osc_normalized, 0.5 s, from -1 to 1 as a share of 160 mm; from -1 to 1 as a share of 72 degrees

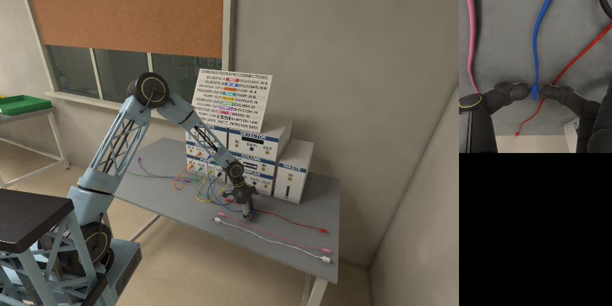R 553 -487 6, 8 -37 -93, 100 2 8, 18, tips 0 -22 157, 30 124 158, 0 19 160, -30 125 157. Base. Camera -340 -492 774, 88 13 -45, 16 -99 4

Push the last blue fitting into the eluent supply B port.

[-0.003, 0.003, -0.023, 0.000, 0.000, 0.000, 0.86, 0.000, 0.033, 0.008, 0.000, -0.007, 0.006, 0.000, -0.034, 0.002, 0.000, 0.000, 0.000, 0.000, 0.000, 0.000]
